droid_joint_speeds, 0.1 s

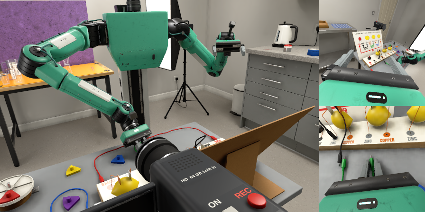R joints 81 34 -123 103 3 -44 -77, 649 -117 15, 73 28 -62, 35 -93 0, 14. L joints -13 46 29 142 -109 49 -4, 475 323 339, 85 -49 -18, -50 -86 -2, 110. Torso joints 614. Camera 1319 -283 507, -88 28 -38, 32 95 -3

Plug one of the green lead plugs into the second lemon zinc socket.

[0.02, -0.02, -0.01, 0.00, 0.04, -0.02, -0.02, 1.00, 0.00, 0.00, 0.00, 0.00, -0.01, 0.00, 0.01, 0.00, 0.000]
